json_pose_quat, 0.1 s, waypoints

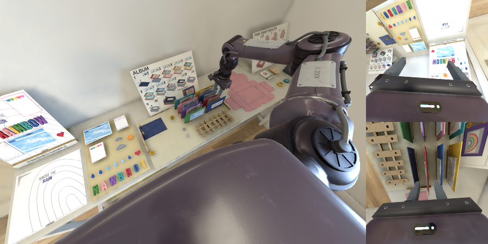R 496 -516 142, 7 0 -100, 100 -1 7, 36. L 459 474 437, 35 -25 -90, 39 92 -11, 110. Base. Head -31 58. Camera 114 -35 699, 45 -27 -85, -51 -86 0
{"right": {"position": [0.496, -0.516, 0.142], "rotation": [0.024, 0.710, 0.703, 0.025], "gripper": 0.036}, "left": {"position": [0.459, 0.474, 0.437], "rotation": [0.199, 0.183, 0.958, -0.094], "gripper": 0.110}, "base": [0.000, 0.000, 0.000], "head": [-0.537, 1.012]}

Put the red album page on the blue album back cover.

{"right": {"rotation": [0.025, 0.705, 0.708, 0.024]}, "left": {"position": [0.488, 0.454, 0.413], "rotation": [0.303, 0.287, 0.900, -0.126]}, "head": [-0.524, 1.008]}
